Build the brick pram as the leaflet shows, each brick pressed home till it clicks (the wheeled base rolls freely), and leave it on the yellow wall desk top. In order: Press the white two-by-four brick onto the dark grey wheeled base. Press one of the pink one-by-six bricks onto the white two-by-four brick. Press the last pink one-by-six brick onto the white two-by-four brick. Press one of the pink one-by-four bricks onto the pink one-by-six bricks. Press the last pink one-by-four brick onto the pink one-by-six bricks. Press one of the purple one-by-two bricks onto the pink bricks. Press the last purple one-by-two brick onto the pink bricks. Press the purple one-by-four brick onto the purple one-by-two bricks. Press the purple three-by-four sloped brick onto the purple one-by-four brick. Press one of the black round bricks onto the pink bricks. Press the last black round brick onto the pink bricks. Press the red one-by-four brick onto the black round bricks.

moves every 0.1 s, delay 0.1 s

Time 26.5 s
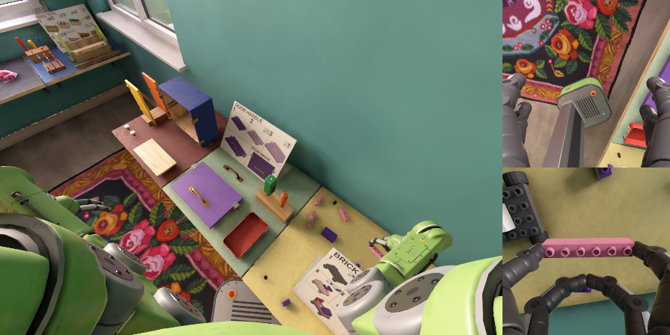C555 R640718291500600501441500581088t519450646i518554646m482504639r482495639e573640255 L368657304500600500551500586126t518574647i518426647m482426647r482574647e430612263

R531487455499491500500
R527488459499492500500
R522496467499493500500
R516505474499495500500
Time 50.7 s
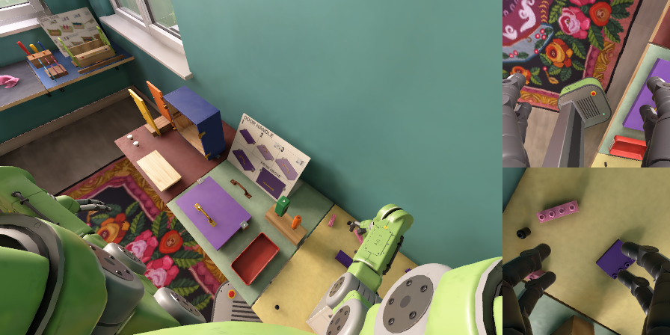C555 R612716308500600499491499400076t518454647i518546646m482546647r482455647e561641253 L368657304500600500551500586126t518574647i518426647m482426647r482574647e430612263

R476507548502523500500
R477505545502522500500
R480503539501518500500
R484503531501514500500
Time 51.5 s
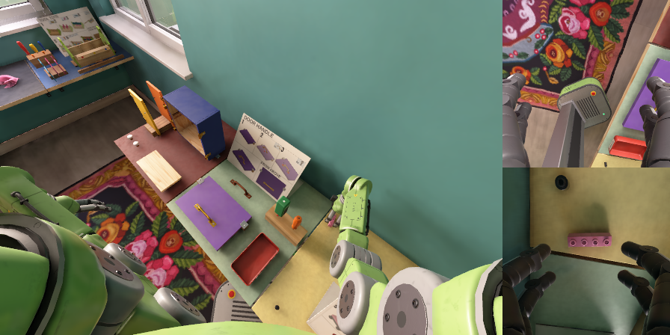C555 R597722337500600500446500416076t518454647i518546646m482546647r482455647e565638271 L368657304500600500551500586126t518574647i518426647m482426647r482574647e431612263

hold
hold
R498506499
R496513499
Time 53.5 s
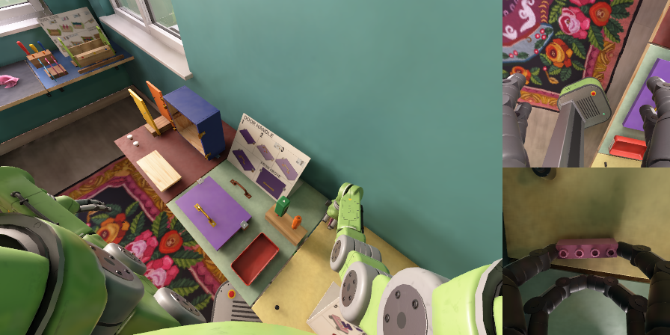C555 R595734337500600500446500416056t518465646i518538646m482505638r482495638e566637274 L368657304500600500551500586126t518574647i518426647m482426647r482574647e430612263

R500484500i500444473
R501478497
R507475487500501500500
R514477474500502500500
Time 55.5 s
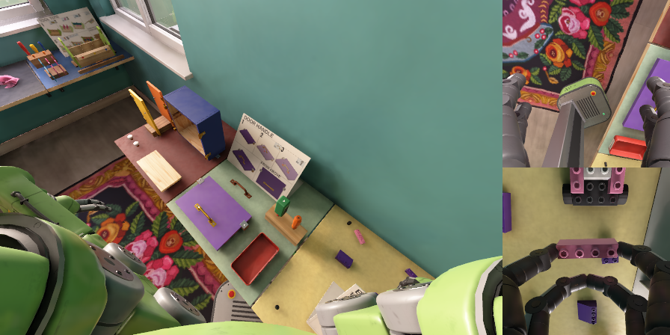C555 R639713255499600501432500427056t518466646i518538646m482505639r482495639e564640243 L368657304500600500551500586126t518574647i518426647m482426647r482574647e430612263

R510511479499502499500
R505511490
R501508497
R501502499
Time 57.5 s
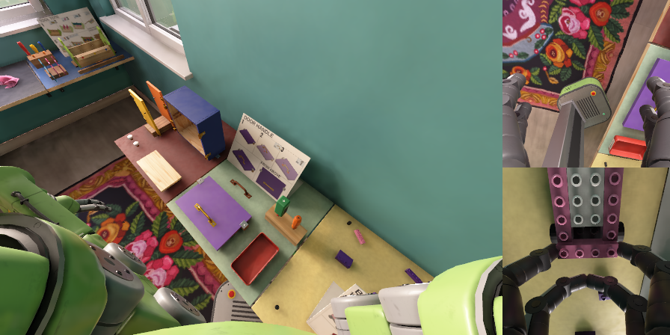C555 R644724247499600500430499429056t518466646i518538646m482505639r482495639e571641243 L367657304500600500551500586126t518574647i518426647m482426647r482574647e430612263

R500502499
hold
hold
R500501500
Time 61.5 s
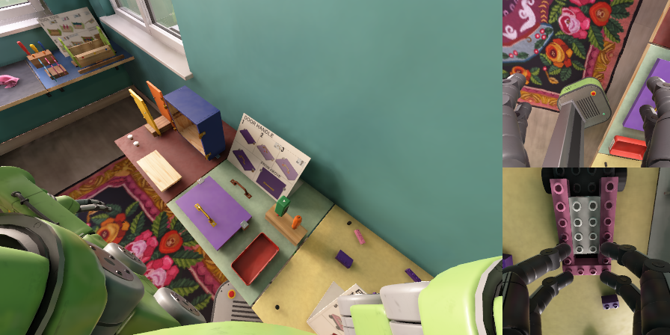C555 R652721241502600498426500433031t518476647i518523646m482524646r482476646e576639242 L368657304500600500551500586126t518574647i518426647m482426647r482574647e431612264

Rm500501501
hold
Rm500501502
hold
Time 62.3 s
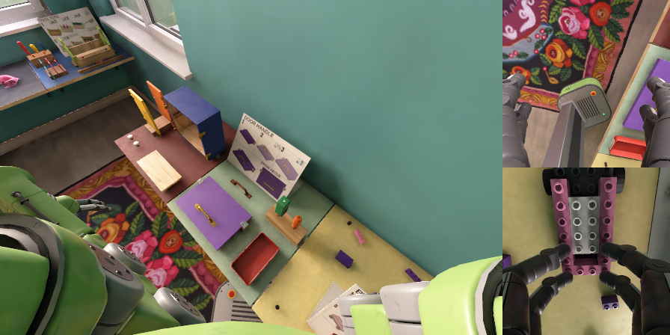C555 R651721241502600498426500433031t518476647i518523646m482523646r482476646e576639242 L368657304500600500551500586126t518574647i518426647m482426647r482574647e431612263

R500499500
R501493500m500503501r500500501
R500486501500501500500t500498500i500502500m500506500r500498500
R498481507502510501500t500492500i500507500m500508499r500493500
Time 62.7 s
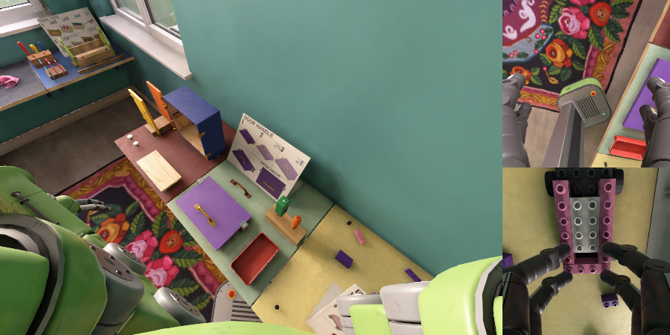C555 R651719241501600498426500433033t518476647i518525647m482525648r482475647e575639242 L367656304500600500551500586126t518574647i518426647m482426647r482574647e430612263

R494482517504520503500t500487500i500512499m500512499r500488499
R491489530506528504500t500484500i500516499m500515499r500484499
R488497540507533504500t500488500
R486501545508535503500
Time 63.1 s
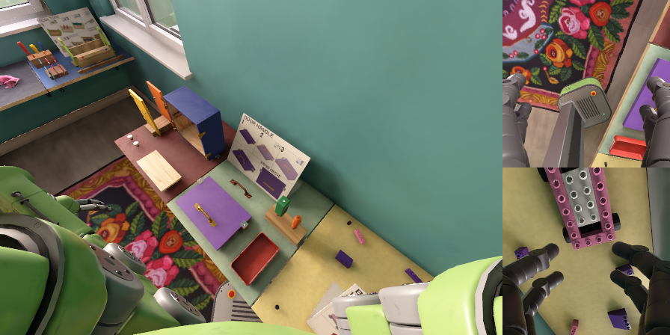C555 R648714251498600504409500458062t518461647i518539646m482539647r482462647e574639243 L368657304500600500551500586126t518574647i518426647m482426647r482574647e430612264

R486502546508535502500i500503500m500503500
R486502545508536501500
R486503544508536500500
R486502544508536498500
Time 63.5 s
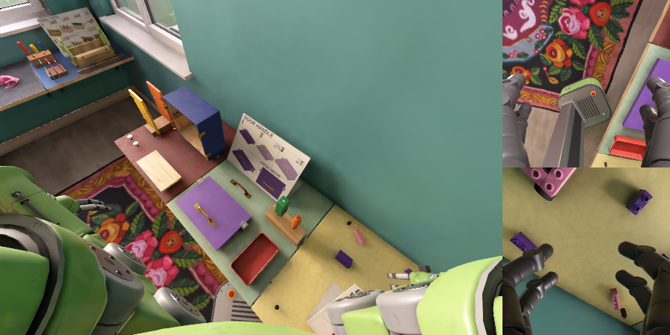C555 R643715270501599515400500509070t518457647i518543646m482543647r482457646e568641245 L367657304500600500551500586126t518574647i518426647m482426647r482574647e430612263

R486502543508536497500
R486502544508536497500
R486503544508535496500
R486503544507534495500
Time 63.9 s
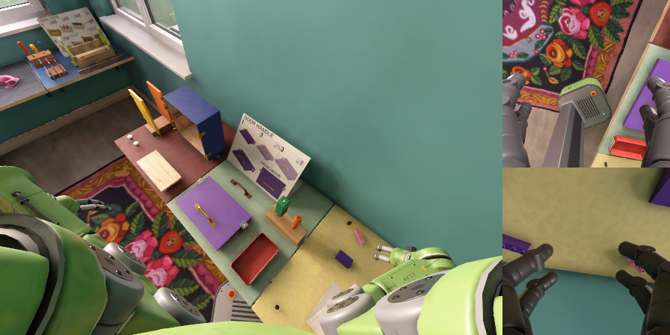C555 R638715289515597521418500557070t518457647i518543646m482543647r482457646e560643245 L368657304500600500551500586126t518574647i518426647m482426647r482574647e430612263

R486503544506533494500
R487503542506531493500
R488504539505529493500
R490506531504525494500
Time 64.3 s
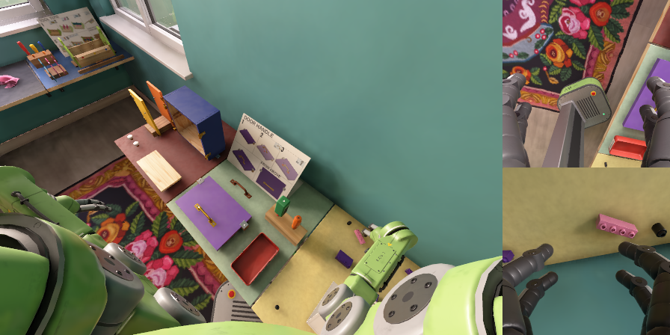C555 R632717307532593517452501588070t518457647i518543646m482543647r482457646e556644246 L368657304500600500551500586126t518574647i518426647m482426647r482574647e430612263

R493508523503520495500
R496508514502514496500
R498507507502510497500
R499504501
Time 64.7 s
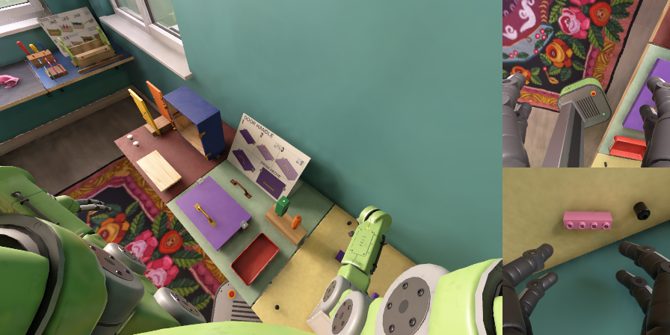C555 R630720315542590510476501597070t518457647i518543646m482543647r482457646e557645250 L368657304500600500551500586126t518574647i518426647m482426647r482574647e430612263

hold
hold
hold
R501507500
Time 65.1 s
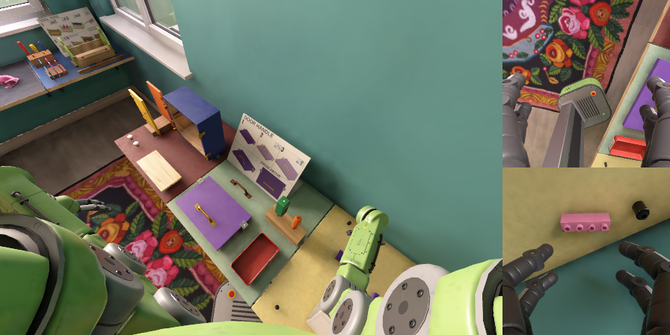C555 R630721316543590510479500598070t518457647i518543646m482543647r482457646e557645251 L368657304500600500551500586126t518574647i518426647m482426647r482574647e430612263

R501514500
R501518499499500501500
R501518499
R501517499
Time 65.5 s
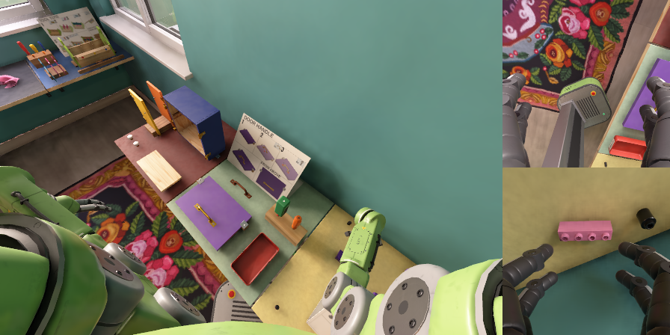C555 R630726316542590509479501598070t518457647i518543646m482543647r482457646e559645252 L368657304500600500551500586126t518574647i518426647m482426647r482574647e430612263

R500513499t500503500i500497500m500497500r500503500
R500509499t500508500i500491500m500492500r500509500
R500505500t500512500i500488500m500488500r500512500
Rt500512500i500488500m500488500r500512500
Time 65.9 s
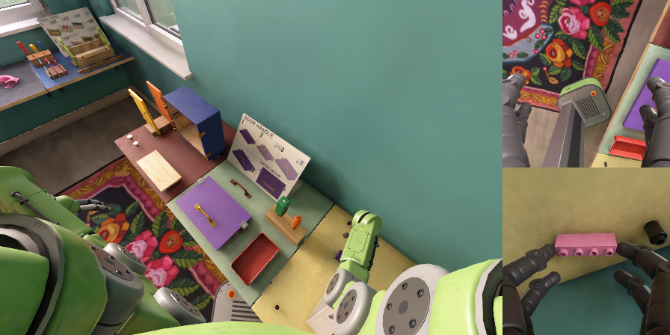C555 R630732316542590509479500598061t518461647i518538646m482538647r482462646e560645254 L368657304500600500551500586126t518574647i518426647m482426647r482574647e430612263

R500501499t500499500i500501500m500488500r500512500
Rm500488500r500511500
Rt500509498i500488498m500491498r500508498
Rt500526493i500466491m500475489r500524490
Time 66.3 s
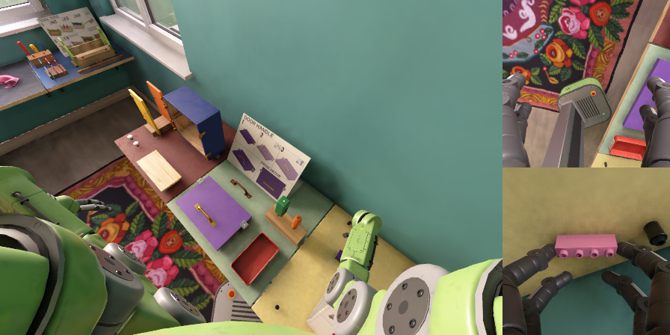C555 R631732316542590509479500598062t518461647i518539647m482524647r482477646e561644255 L368657304500600500551500586126t518574647i518426647m482426647r482574647e430612263

Rt500538486i500450479m500462477r500538478
Rt500540485i500446475m500465478r500535479
R500499499t500542484i500443473m500476486r500524486
R500496499
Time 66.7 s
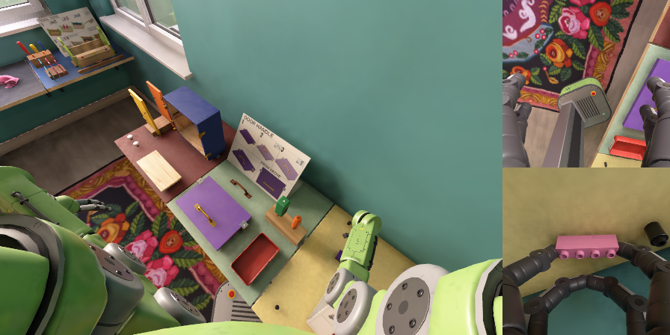C555 R630732316542590509479500598056t518465646i518538646m482505638r482495638e560644255 L368657304500600500551500586126t518574647i518426647m482426647r482574647e430612263

R500492499t501541484
R500485499t501540484i500443473r500524485
R501478497500501500500
R506476487501506500500
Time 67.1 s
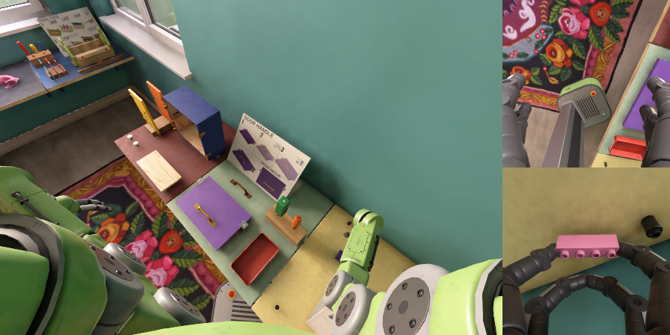C555 R630728316542590509479500598056t519466646i518538646m482505639r482495639e559645253 L368657304500600500551500586126t518574647i518426647m482426647r482574647e430612263

R511479474500512500500
R517485459500515500500
R522490449500516500500
R524494443499517500500
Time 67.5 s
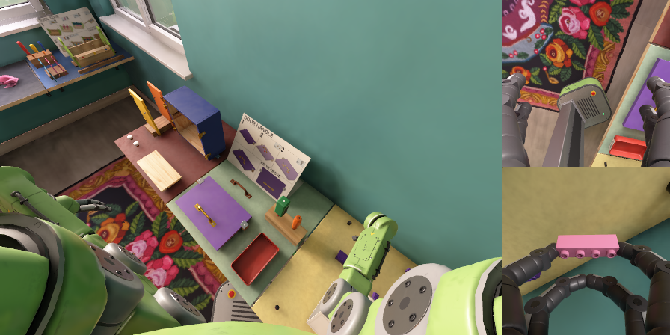C555 R635720303543590503495499600056t519466646i518538646m482505639r482495639e557645249 L368657304500600500551500586126t518574647i518426647m482426647r482574647e430612263

R525494444499517499500
R524493443499518499500
R523492443499518500500
R524492444499518500500
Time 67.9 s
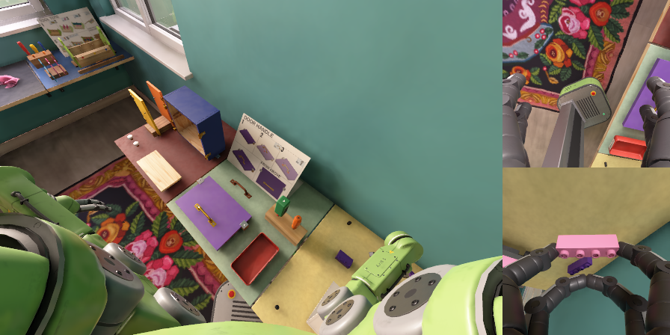C555 R645717279542590492519500598056t519466646i518538646m482505639r482495639e555645245 L368657304500600500551500586126t518574647i518426647m482426647r482574647e430612263

R525493444499518499500
R525493443499518499500
R525494443499518500500
R525494443499517500500
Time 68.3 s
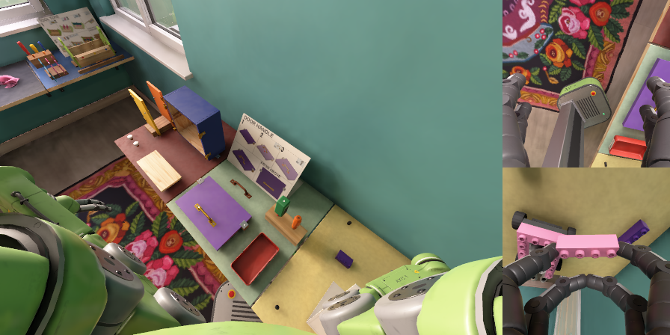C555 R655714256539590482543500590056t519466646i518538646m482505639r482495639e557645244 L368657304500600500551500586126t518574647i518426647m482426647r482574647e430612263

R526493444499516500500
R524494446499515500500
R523496449499515500500
R519501458499514500500
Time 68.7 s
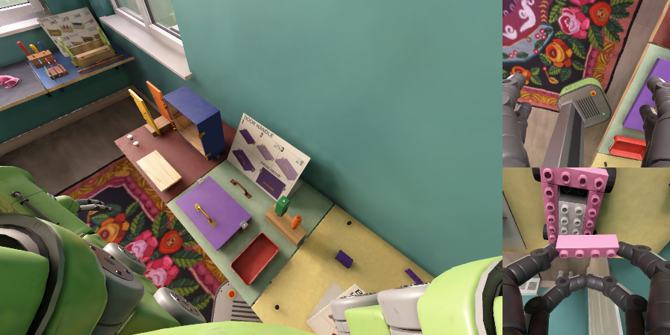C555 R664712233534590473562500578056t519466646i518538646m482505639r482495639e566643243 L368657304500600500551500586126t518574647i518426647m482426647r482574647e430612263

R515506467500512499500
R509510480500508499500
R504511490499505500500
R502507497i501443473r500524484
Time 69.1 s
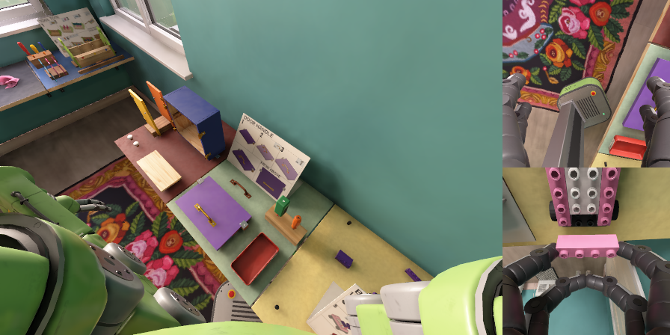C555 R669715221530590469573500568056t519466646i518538646m482505639r482495639e575642241 L367657304500600500551500586126t518574647i518426647m482426647r482574647e430612264

Ri501443473
Ri501443473
R499499500i502443473
R499500500i502443473
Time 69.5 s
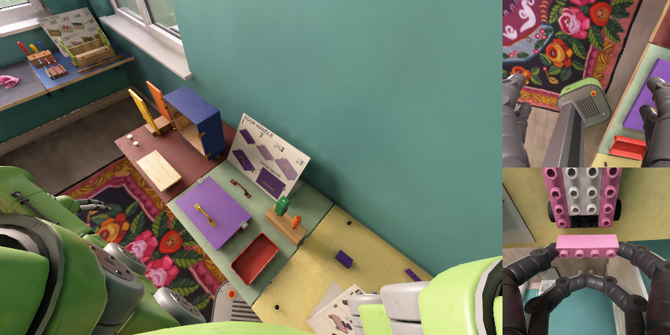C555 R669716221529590468574500567056t519466646i518538646m482505639r482495639e577641241 L367657304500600500551500586126t518574647i518426647m482426647r482574647e430612263

R499504498i502443473
R499509497500499499500i502443473
R500511497i502443473
R499512499i502443473
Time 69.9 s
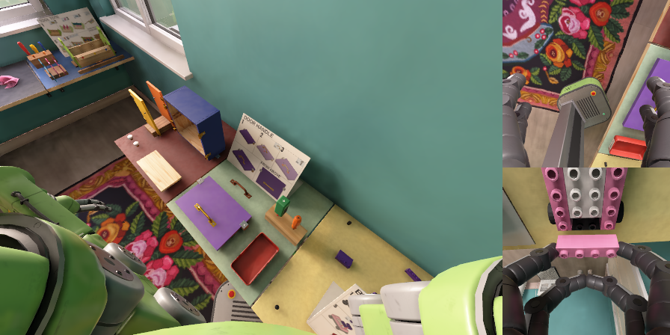C555 R669719220530590468573500568056t519466646i518538646m482505639r482495639e577641241 L367657304500600500551500586126t518574647i518426647m482426647r482574647e430612263

R500508499i502443473
R500506500i502443473
Ri502443473
R499501500i502443472
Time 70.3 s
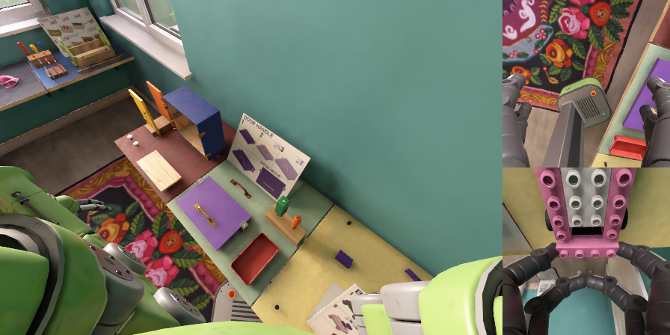C555 R669722220530590468573500568056t519466646i518538646m482505639r482495639e577641241 L367657304500600500551500586126t518574647i518426647m482426647r482574647e430612263

Ri502443472
Ri502443472
Ri502443472
R499500500t499540484i502443472
R498501501i502443472
Ri503443472
R499502500i503443472
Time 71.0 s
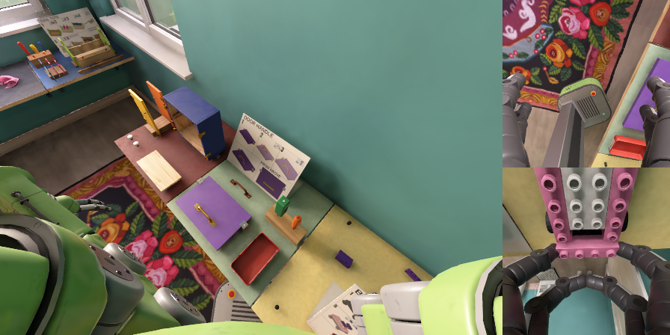C555 R669722221530590468573500568056t518466646i518538646m482505639r482495639e577641241 L367657304500600500551500586126t518574647i518426647m482426647r482574647e430612263

Ri503443472
R500501499i502443472
R500501500t501540484i502443472
R500501500i502443472
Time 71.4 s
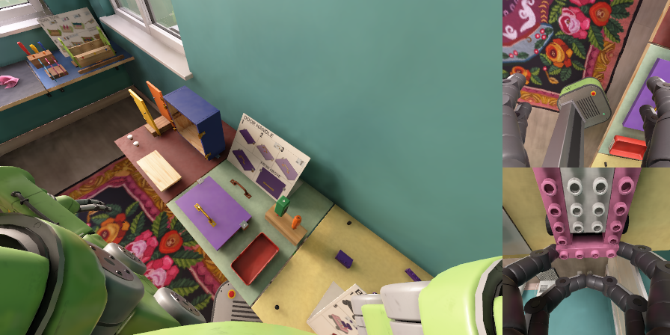C555 R669723221530590468573500568056t518466646i518538646m482505639r482495639e577641241 L367657304500600500551500586126t518574647i518426647m482426647r482574647e430612263

R500501500i502443472
R500502499i502443472
Ri502443472
Ri502443472
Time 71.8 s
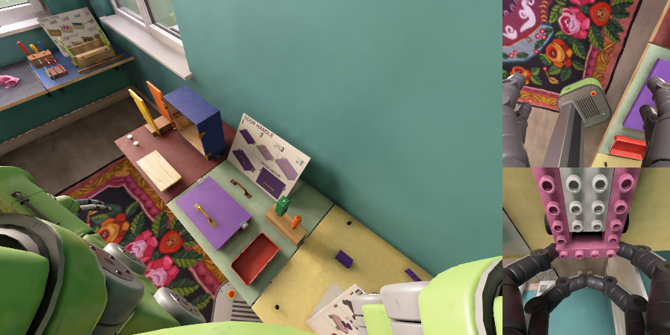C555 R669723221530590468573500568056t518466646i518538646m482505639r482495639e578641241 L368657304500600500551500586126t518574647i518426647m482426647r482574647e430612263

Ri502443472
Ri502443472
Ri503443472
Ri503443472
R499500500i503443472
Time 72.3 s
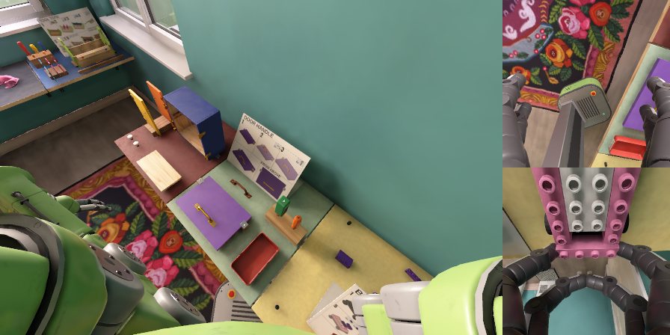C555 R669723221530590468573500568056t518466646i518538646m482505639r482495639e578641241 L368657304500600500551500586126t518574647i518426647m482426647r482574647e430612263

R500499500i503443472
R500498499i503443472
Ri503443472
Ri503443472
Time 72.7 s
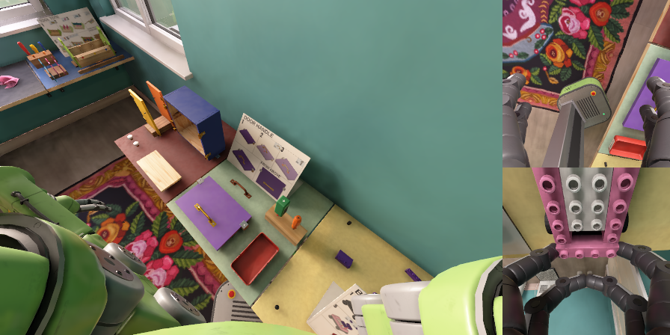C555 R669723221530590468573500568056t519466646i518538646m482505639r482495639e577641241 L367657304500600500551500586126t518574647i518426647m482426647r482574647e430612263

Ri503443472
Ri503443472
R500499500i503443472
R499499500i503443472
R499499501499500500500i503443472
R499500501i503443472
Ri503443472
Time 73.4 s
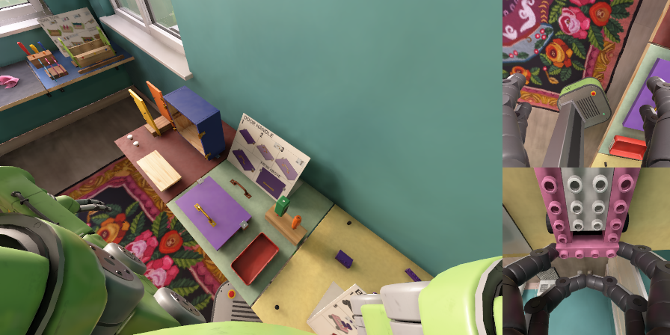C555 R669722221530589467573500568056t519466646i518538646m482505639r482495639e577642241 L367657304500600500551500586126t518574647i518426647m482426647r482574647e430612263

R499501500i503443472
Ri503443472
R500501499i503443472
R500501499i503443472
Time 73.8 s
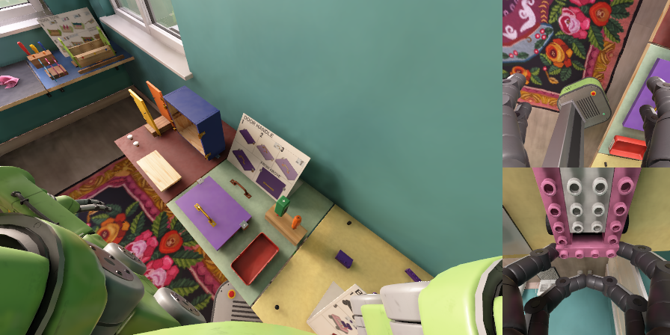C555 R668723221530589467573501568056t519466646i518538646m482505639r482495639e577642242 L367657304500600500551500586126t518574647i518426647m482426647r482574647e430612263

R500502499i503443472
Ri503443472
Ri503443472
Ri503443472
